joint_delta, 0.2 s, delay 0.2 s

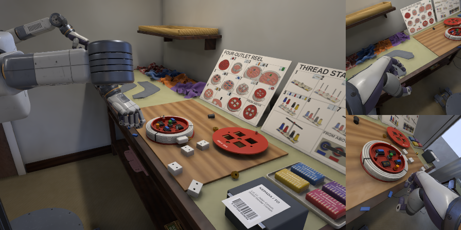R joints 101 45 -113 130 64 -106 146, 438 -240 845, 2 -3 -100, 48 -88 4, 18, tips 17 24 106, 17 70 108, 7 43 74, -10 41 66, -21 39 60. L joints 69 96 -49 116 114 -68 16, 422 359 1030, -10 -36 -93, -97 23 2, 27, tips 15 -14 124, 21 -77 125, 6 -34 76, -9 -32 67, -20 -34 61. Torso joints 587. Base. Camera 162 -966 1225, 49 78 -39, 85 -53 0

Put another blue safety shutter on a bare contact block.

R508470482471558492590501t500500500i500500500m500500499r500500500l500500500 L500500500500500500500499t500500500i500500500m500500500r500500501l501500501
